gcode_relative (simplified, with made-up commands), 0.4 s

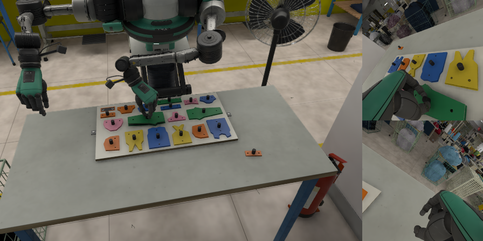R 466 -450 175, 0 0 -100, 100 -8 0, 12, tips 15 27 124, 15 66 126, 6 43 74, -10 40 66, -21 39 59. L 397 -110 31, -1 0 -100, -69 -72 0, 2, tips 16 -34 124, 17 -58 126, 7 -45 63, -10 -43 56, -22 -42 51. Base. Camera 1261 -135 783, -72 14 -68, 19 98 0

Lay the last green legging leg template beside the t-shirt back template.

T2 G91 G1 X-0.2 Y-0.5 Z-7.6 A0.0 B0.0 C0.0 S0.0
